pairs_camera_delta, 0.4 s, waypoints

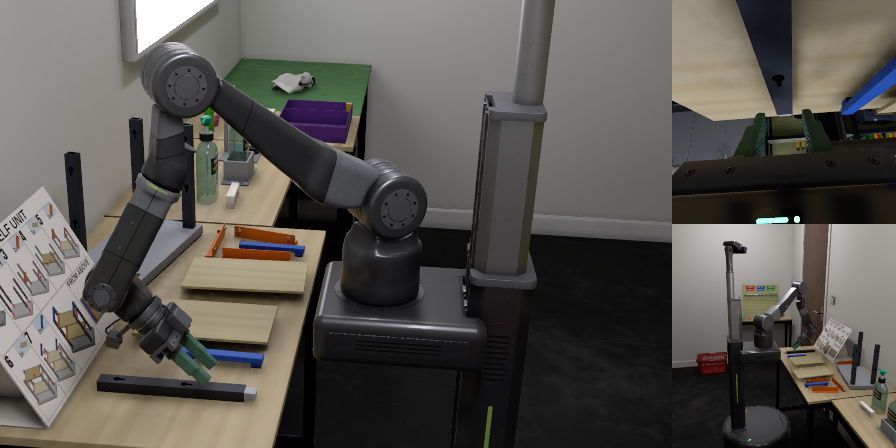R -226 251 1592, 68 70 22, 9 -37 93, 42. Base. Camera 1669, 3 -93 -37

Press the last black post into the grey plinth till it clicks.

position x=+5 y=+32 z=+12 rotation rx=+0.0 ry=+0.0 rz=+0.1
